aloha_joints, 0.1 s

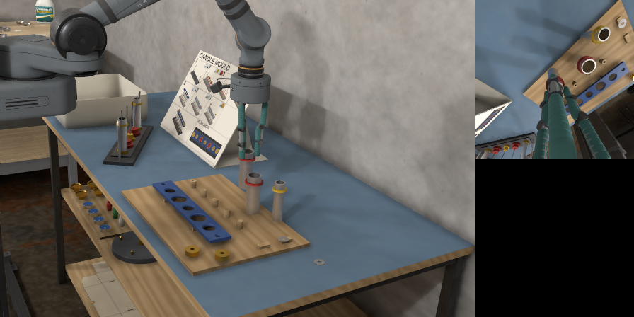R joints 57 -51 51 92 -12 43 -15, 560 -178 141, 1 -1 -100, -3 -100 1, 35. Torso joints 868. Base. Camera -215 -1425 693, 48 80 -37, 87 -50 5
[0.994, -0.890, 0.884, 1.606, -0.204, 0.745, -0.257, 0.27, 0.868, 0.000, 0.000, 0.000]

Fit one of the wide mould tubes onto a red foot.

[0.980, -0.981, 0.783, 1.726, -0.196, 0.729, -0.149, 0.20, 0.868, 0.000, 0.000, 0.000]
